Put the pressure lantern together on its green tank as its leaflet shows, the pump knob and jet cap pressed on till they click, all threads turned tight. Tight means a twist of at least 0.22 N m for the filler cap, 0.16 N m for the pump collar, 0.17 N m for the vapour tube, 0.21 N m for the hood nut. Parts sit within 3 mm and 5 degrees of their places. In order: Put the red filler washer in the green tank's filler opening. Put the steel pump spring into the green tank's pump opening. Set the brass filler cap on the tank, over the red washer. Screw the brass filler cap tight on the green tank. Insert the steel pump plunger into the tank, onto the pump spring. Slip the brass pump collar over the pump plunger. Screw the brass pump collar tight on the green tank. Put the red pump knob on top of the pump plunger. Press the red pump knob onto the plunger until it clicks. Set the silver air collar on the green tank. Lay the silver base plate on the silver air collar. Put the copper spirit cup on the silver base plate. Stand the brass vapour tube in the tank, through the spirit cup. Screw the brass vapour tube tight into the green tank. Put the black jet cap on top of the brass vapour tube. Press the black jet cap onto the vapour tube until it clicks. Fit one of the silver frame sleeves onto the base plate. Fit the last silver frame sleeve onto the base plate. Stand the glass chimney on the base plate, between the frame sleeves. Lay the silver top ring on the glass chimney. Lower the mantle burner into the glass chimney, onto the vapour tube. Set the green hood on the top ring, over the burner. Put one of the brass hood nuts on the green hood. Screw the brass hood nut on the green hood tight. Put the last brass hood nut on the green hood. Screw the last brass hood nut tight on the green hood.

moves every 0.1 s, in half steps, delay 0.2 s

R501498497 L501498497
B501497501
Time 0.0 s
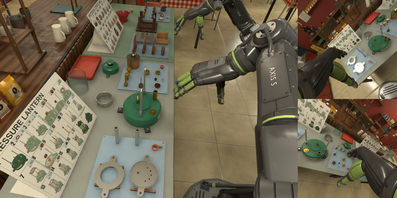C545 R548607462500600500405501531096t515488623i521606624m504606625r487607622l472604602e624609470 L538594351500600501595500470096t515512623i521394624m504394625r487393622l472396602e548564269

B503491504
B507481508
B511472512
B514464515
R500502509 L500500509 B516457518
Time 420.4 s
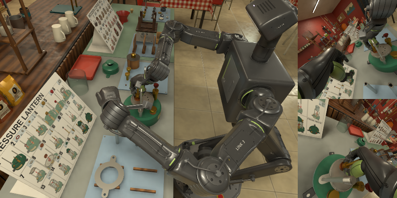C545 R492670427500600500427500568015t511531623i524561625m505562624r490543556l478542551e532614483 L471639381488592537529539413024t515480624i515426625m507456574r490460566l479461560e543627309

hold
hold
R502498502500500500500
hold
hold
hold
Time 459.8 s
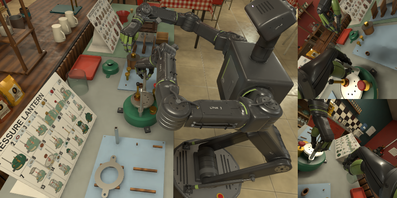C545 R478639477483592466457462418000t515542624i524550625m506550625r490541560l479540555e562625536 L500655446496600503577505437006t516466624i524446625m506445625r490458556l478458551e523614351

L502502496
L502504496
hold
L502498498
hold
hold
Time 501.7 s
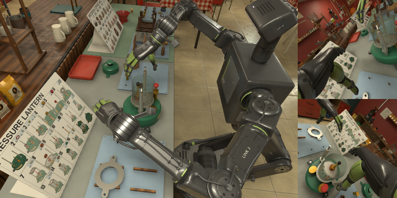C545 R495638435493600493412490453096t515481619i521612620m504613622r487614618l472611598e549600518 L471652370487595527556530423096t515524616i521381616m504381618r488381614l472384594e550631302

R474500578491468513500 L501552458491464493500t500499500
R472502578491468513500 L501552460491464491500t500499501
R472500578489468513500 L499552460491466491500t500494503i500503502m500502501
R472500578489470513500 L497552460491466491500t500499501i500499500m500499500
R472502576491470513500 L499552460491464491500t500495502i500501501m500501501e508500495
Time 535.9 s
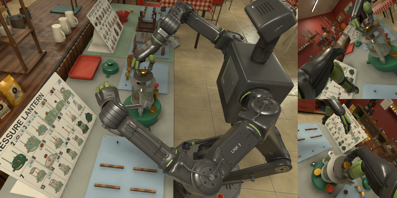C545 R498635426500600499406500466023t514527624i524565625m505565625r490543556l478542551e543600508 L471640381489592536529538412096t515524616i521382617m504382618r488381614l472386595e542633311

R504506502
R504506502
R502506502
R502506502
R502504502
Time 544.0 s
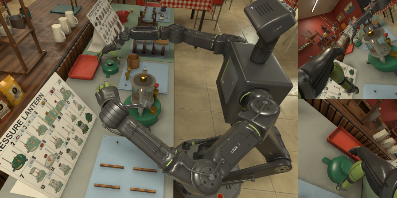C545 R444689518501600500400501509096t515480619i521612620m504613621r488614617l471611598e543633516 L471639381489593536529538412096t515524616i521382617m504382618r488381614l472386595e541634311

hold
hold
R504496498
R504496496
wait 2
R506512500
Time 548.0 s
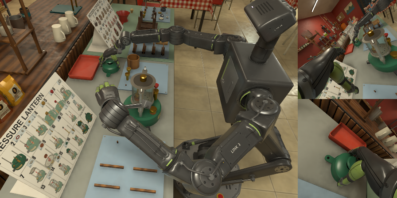C545 R444695518500600500400500510096t515489623i521605625m503603625r488600622l472596606e544636516 L471639381489593536529538412096t515524616i521382617m504382618r488381614l472386595e542634311

hold
R504494500
hold
hold
R504490500
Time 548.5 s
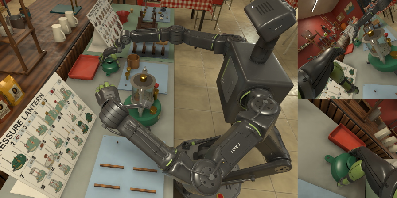C545 R444693518500600500400500510096t515489623i521604625m503603625r488600622l472596606e544635517 L471640381489593536529538412096t515524616i521382617m504382618r488381614l472386595e542634311

R504482500t499525504i498487503m502490500r500498500
R502474500
R502466498
R504458496
R506450496m501489501r500496501
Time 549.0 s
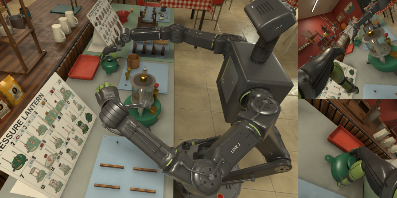C545 R444690518500600500400500510096t514489623i521604625m504603625r488601621l472596606e544633517 L471640381489593536529538412096t515524616i521382617m504382618r488381614l472386595e542634311

R507440489
R509436485
R510434479e502464504 Le498500502
R512434473i499488503r500498500
R513436465
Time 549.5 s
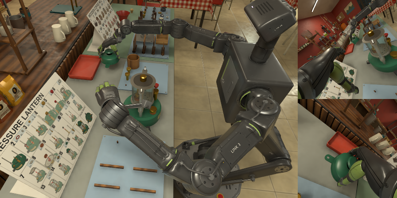C545 R445675515500600500400500510096t514489623i521604625m504603625r488600622l472596606e545627520 L471640381489593536529538412096t515524616i521382617m504382618r488381614l472386595e542634311

R515440459
R518446454
R520452450
R522458446
R521464440
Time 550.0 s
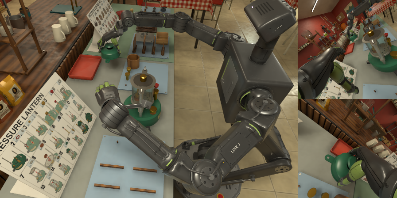C545 R449659504500600500401500510096t514489623i521604625m504603625r488601621l472596606e547619521 L471640381489593536529538412096t515524616i521382617m504382618r488381614l472386595e542634311

R523468438e495478490
R523470438500498500500e497476490
R525472438
R527474438
R529474437
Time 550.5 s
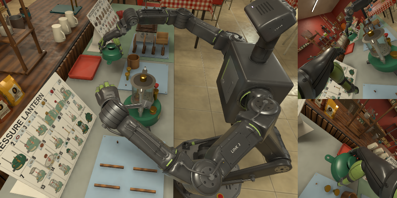C545 R454651488499600500400499509096t514489623i521604625m504603625r488601621l472596606e547613520 L471640381489593536529538412096t515524616i521382617m504382618r488381614l472386595e542634311

R529474439
R531474441t500525504i498488503r500496501
R533474441
R536474443e495476482
R534476449
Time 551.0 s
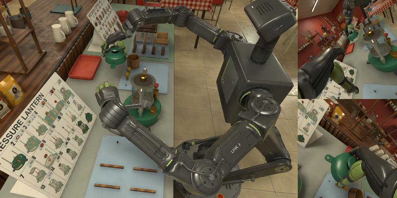C545 R462644471500600500400500509096t515489623i521604625m504603625r487600622l472596606e546609517 L471640381489593536529538412096t515524616i521382617m504382618r488381614l472386595e542634311

R524484468
hold
hold
hold
R502496502
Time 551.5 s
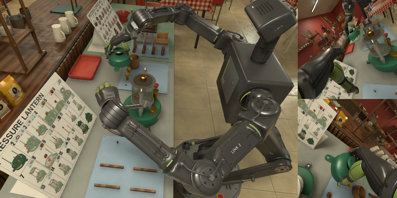C545 R467641461500600500400500509096t515489623i521604625m504603625r487600622l472596606e545605514 L471640381489592536529538412096t515524616i521382617m504382618r488381614l472386595e542634311

R502496502500500502500
R511490489
R527482466
R538476449t500524504r501497500
R542474446
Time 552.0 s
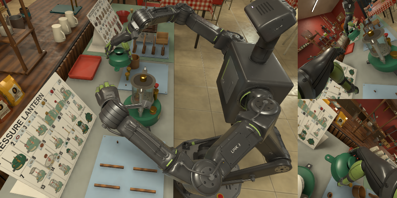C545 R468640460499600500400499509096t515489623i521604625m504603625r487600622l472596606e545604514 L471640381489593536529538412096t515524616i521382617m504382618r488381614l472386595e542634311

R544474448
R546474450
R546474452
R546474450e498474476
R546474452e498472474
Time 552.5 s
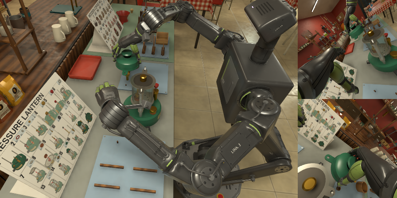C545 R480633445499600500400499509096t515489623i521604625m504603625r488601621l472596606e544599509 L471640381489592536529538412096t515524616i521382617m504382618r488381614l472386595e542634311

R548476452e498476472
R546476454
R543478458
R535488465
R528506474
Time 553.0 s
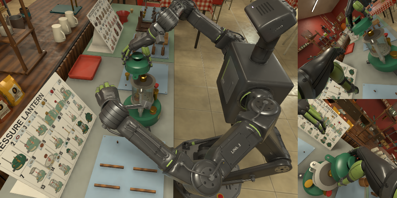C545 R492627431499600500400499509096t515489623i521604625m504603625r488601621l472596606e543593502 L471640381489592536529538412096t515524616i521382617m504382618r488381614l472386595e541634311

R521516482
R513518489
R507518493498498500500
R504514500
R504508502
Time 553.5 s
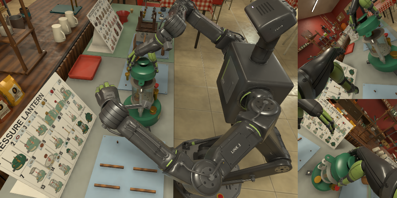C545 R497630425499600500400499509096t515489623i521604625m504603625r488601621l472596606e542592497 L471640381489592536529538412096t515524616i521382617m504382618r488381614l472386595e541634311

R504502502
hold
R502498502
hold
hold
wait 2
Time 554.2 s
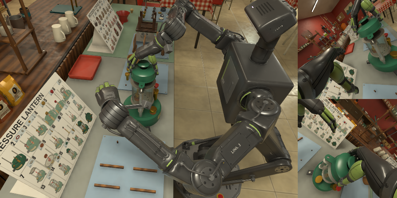C545 R498632425499600499400499509096t515489623i521604625m504603625r488601621l472596606e541593498 L471640381489592536529538412096t515524616i521382617m504382618r488381614l472386595e541634311

hold
hold
R502498504
R502498506
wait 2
Ri499489503m502488501r500496501
R502498502500502502500
R502500502
R504502502502500502500
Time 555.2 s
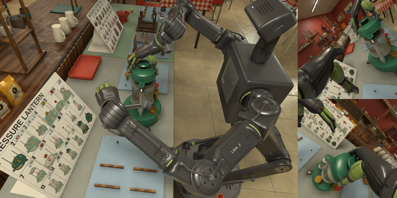C545 R498632425499600499400499509096t515489623i521605625m504603625r488600621l472596606e541593498 L471640381489592536529538412096t515524616i521382617m504382618r488381614l472386595e541634311

R504506502502500502500
R502506502
R502504502
R502502502
R502502502
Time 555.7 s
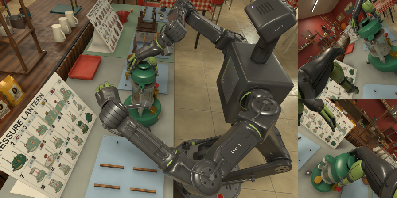C545 R498634425497600500400497509096t515489623i521605625m504603625r488600622l472596606e541594498 L471640381489592536529538412096t515524616i521382617m504382618r488381614l472386595e541634311

R502504502
R502504502
R502502502
R502502502
R504502504
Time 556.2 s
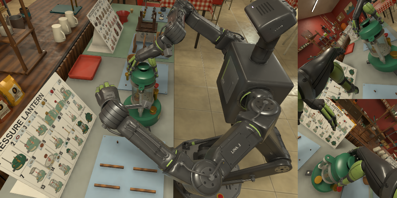C545 R498635425497600500400497509096t515489623i521605625m504603625r488600622l472596606e541594498 L471640381489592536529538412096t515524616i521382617m504382618r488381614l472386595e541634311

R504502504
R502500502
R502500502
R502502502
hold
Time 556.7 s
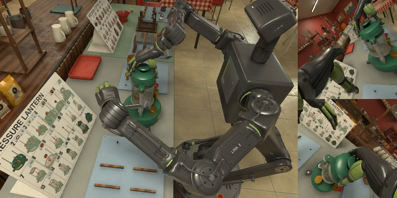C545 R498637425497600500400497509096t515489623i521605625m504603625r488600622l472596606e540595498 L471640381489592536529538412096t515524616i521382617m504382618r488381614l472386595e541634311

hold
R502496502
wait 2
R502502502
R502506502e500498500
R502510502
R504506502
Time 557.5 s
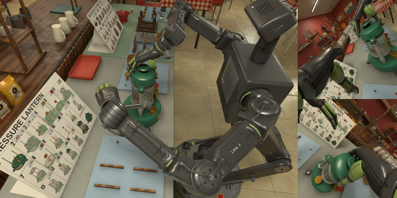C545 R498637425497600500400497509096t515489623i521605625m504603625r488600622l472596606e540596498 L471640381489592536529538412096t515524616i521382617m504382618r488381614l472386595e541634311

R504504502
R502502502
R502502502
R502502502
hold
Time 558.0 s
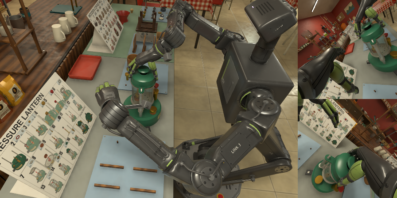C545 R498640425497600500400497509096t515489623i521605625m504603625r488600622l472596606e540596498 L471640381489592536529538412096t515524616i521382617m504382618r488381614l472386595e541634311

R502502502
R502504502
R502498502
hold
hold
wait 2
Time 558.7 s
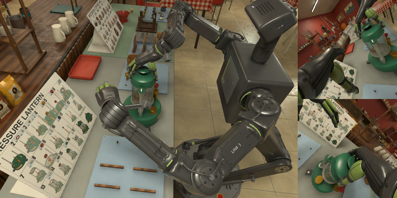C545 R498640425497600500400497509096t515489623i521605625m504603625r488600622l472596606e540596498 L471640381489592536529538412096t515524616i521382617m504382618r488381614l472386595e541634311

hold
Rt500520504i498490502m501491500r500498500l500499501
Rt500508502i499496501m500496500r500499500l500500501
Rt500499500i500501500m500501500r500501500l500501500
Rt500498499i500504498m500503500r500503500l500503499
Rt500497499i500505497m500505499l500505497
Rt500493496i500510494m500510496r500511496l501508495
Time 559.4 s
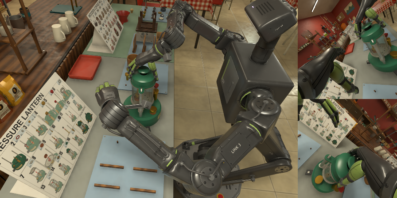C545 R498640425497600500400497509096t515486622i521606624m504604625r487601622l472596606e540596498 L471640381489592536529538412096t515524616i521382617m504382618r488381614l472386595e541634311

Rt500493495i500506497m500507497l500514491
Rt500496497i500502499l499514491
Rt500501500
Rt500503502r500501500l499504497
Rl499501499
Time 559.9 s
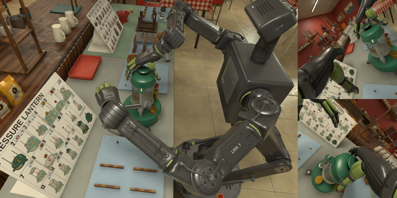C545 R498640425497600500400497509096t515478618i521613620m504613622r487612618l473608600e540596498 L471640381489592536529538412096t515524616i521382617m504382618r488381614l472386595e541634311

hold
R502496504l499501499
R502476504
R502452502
R504446502
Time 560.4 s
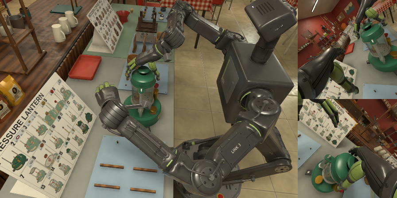C545 R498640425497600500400497509096t515481620i521613620m504613622r487613618l472608600e540596498 L471640381489592536529538412096t515524616i521382617m504382618r488381614l472386595e541634311

R504450502
R502462502
R502472502
R502486502
hold
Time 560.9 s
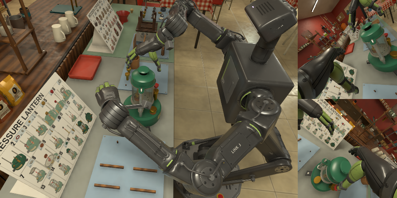C545 R498628425497600500400497509096t515481620i521613620m504613622r487613618l472608600e542591497 L471640381489592536529538412096t515524616i521382617m504382618r488381614l472386595e541634311

R502496502
hold
R502498502
Rt500501500i499499501m500496500
Rt501502501i498497502m500476499r500484503l499500500
Rt500504503i496495503m501443482r500453496l502471508
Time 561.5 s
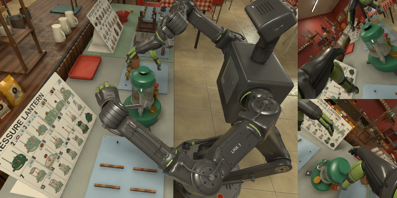C545 R498626425497600500400497509096t515481620i521613620m504613622r487613618l472608600e542590497 L471640381489592536529538412096t515524616i521382617m504382618r488381614l472386595e541634311

Rt500507504i495494503m502440459r502433468l506439493
Rt500505502m502463458r503448451l506437465
Rm501488476r502477460l504465455
Rr501496482l501493471
Rm500499495l501500491
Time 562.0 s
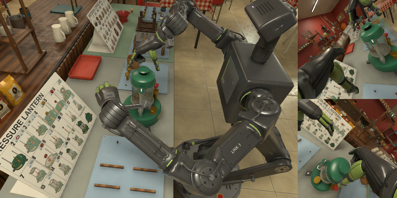C545 R498626425497600500400497509074t515488623i515606623m505546585r489544588l478546592e542590497 L471640381489592536529538412096t515524616i521382617m504382618r488381614l472386595e541634311

Rr500500498l500501496
Rr500501495l500501496
Rr500501496l500501497
Rr500500498
R502496504t500508502i500492502
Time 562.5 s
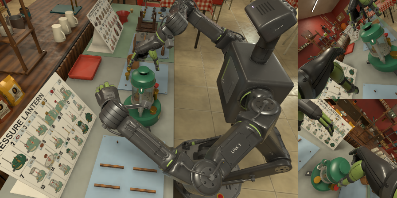C545 R498626425497600500400497509072t515488623i515606624m506544574r490540569l478539561e542590497 L471640381489592536529538412096t515524616i521382617m504382618r488381614l472386595e541634311

R496478522t500518502i500483502
R488458545500498500500t500516501i500484501
R478466574500494500500t500511500i500489500e522500552
R470486597500494498500t500510500i500490500e526516570
R466498605500494498500t500513500i500488500e528526572
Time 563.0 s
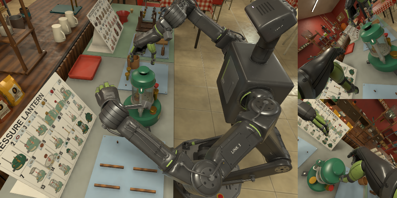C545 R496622430497600500400497509049t515503625i515590626m506544574r490540567l478539560e544590500 L471640381489592537529538412096t515524616i521382617m504382618r488381614l472386595e541634311

R466498605500494500500t500503500i500499500r500500499
R466496603500494500500t501509499i501493499m501499498r500501498l501500499
R468498603500494500500t500502500i500496500m501500500r500500499l501500500
R468506603500494500500t500503500
R466512603500494500500t500504500i500495500e527526542
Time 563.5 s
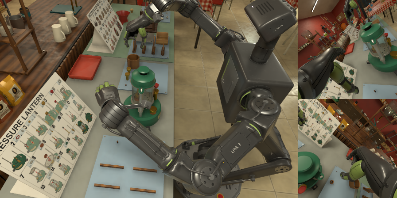C545 R486621460499600500400499502029t516517624i515577625m506544573r490540565l479539559e551596519 L471640381489592536529538412096t515524616i521382617m504382618r488381614l472386595e541634311

R468528597500494498500t500501500i499500500e527526538
R471546589500494500500i500501500
R478568572500494500500
R484586555
R491598535
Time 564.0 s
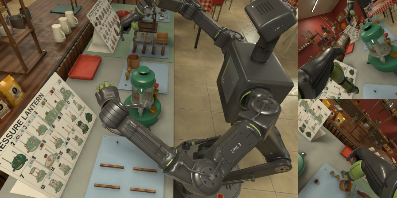C545 R477629487500600500400500496026t515519624i515575626m507544574r490540566l479539559e559604530 L471639381489593536529538412096t515524616i521382617m504382618r488381614l472386595e542634311

R495604518
R498606506
R500606500e505536508
R502598498
R502590500
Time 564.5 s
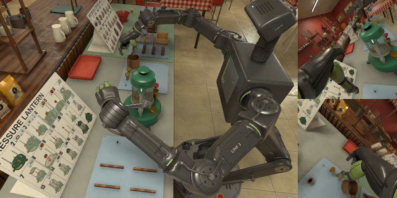C545 R474658493500600500400500495026t515518624i515575626m507544574r490540566l479539559e562618536 L471639381489593536529538412096t515524616i521382617m504382618r488381614l472386595e542634311

R502576500
R502562500
R502544500
R502528500
R502514500
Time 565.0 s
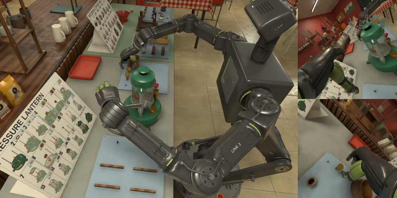C545 R474679493500600500400500495026t515518624i515575626m507544574r490540566l479539559e563626537 L471640381489593536529538412096t515524616i521382617m504382618r488381614l472386595e542634311

hold
hold
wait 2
R502498500500498500500
hold
R500508500
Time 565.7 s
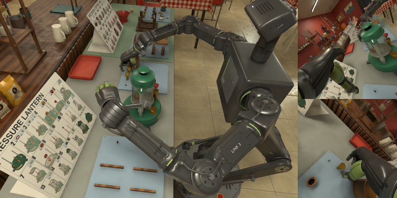C545 R474683493500600500400500495026t515518624i515575626m507544574r490540566l479539559e563628537 L471640381489593536529538412096t515524616i521382617m504382618r488381614l472386595e542634311

R498518500
R498524498
R500524500e496506496
R502518500e498502498
R502510500
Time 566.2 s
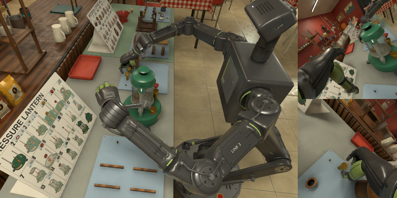C545 R474688493500600500400500494026t515518624i515575626m507544574r490540566l479539559e562630536 L471640381489593536529538412096t515524616i521382617m504382618r488381614l472386595e542634311

R502506498
hold
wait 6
R502496498
hold
hold
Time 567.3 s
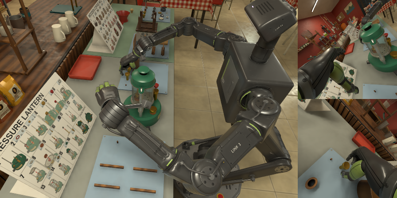C545 R474690493500600500400500494026t515518624i515575626m507544574r490540566l479539559e562631536 L471639381489593536529538412096t515524616i521382617m504382618r488381614l472386595e542634311

hold
R500498500t500511500i500489500
R500498502t500512500i500488500
Rt500512500i501488500
Rt500503499i500496499
Rt500507497i501491497m500500498r500501498l500500498
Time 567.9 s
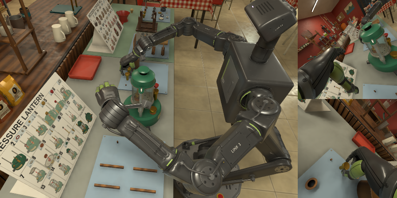C545 R474690493500600500400500494014t515526625i515567626m507544574r490540566l479539559e562630536 L471640381489593536529538412096t515524616i521382617m504382618r488381614l472386595e542634311

Rt501513496i502487495m500500497r500500497
Rt501514496i502487496r500500497l500500497
Rt501515496i502487496m500500497r500500497
Rm500500497r500500497l501501498
Rm500500497r500500497l501501498
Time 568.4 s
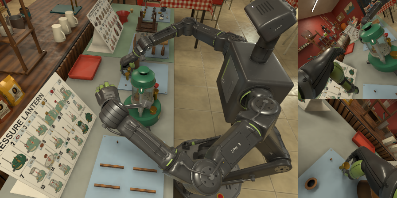C545 R474690493500600500400500494012t515527624i515564625m507544572r490540563l479539557e562631536 L471640381489593536529538412096t515524616i521382617m504382618r488381614l472386595e542634311

Rm500500497r500500497l500501498
hold
Rm500500497r500501497l500500498
hold
Rm500500497l500501498
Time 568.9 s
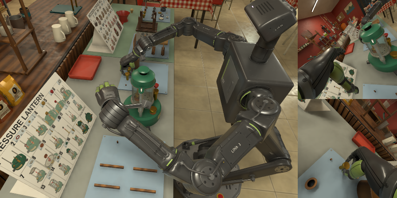C545 R474690493500600500400500494012t515527624i515564625m507544567r490540559l479541554e562631536 L471640381489593536529538412096t515524616i521382617m504382618r488381614l472386595e542634311

R502490500
R502482500m499501498r499501499l500501499
R502478500
R502476500
R502474500r500502499
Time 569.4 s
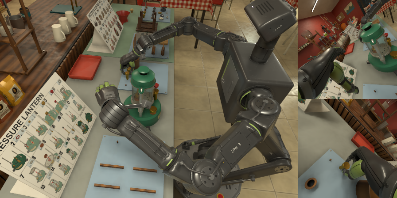C545 R474688493500600500400500494012t515527624i515564625m506545563r490541556l478542551e562630536 L471640381489593536529538412096t515524616i521382617m504382618r488381614l472386595e542634311

R502472500
R502464500
R504454500
R502436500
R502422500e496468496
